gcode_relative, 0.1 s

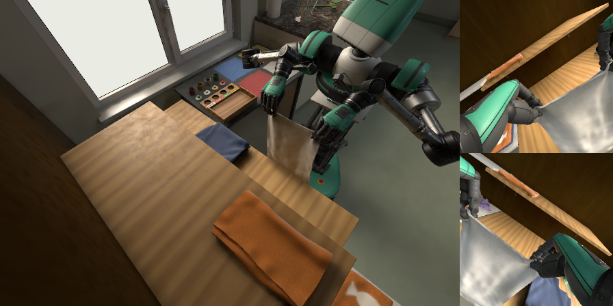R 486 -120 352, 25 17 -95, 96 10 27, 0, tips 15 42 124, 22 52 126, 5 49 125, -12 47 122, -28 49 109. L 491 72 357, 26 -18 -95, -95 10 -28, 0, tips 14 -41 125, 22 -53 126, 6 -51 125, -13 -47 122, -28 -49 109. Base. Camera 1035 202 949, -39 -43 -81, -69 73 -6

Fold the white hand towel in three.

T1 G91 G1 X8.4 Y0.4 Z-3.5
T2 G91 G1 X8.2 Y0.3 Z-4.2 A-0.3 B-0.5 C0.0 S0.0
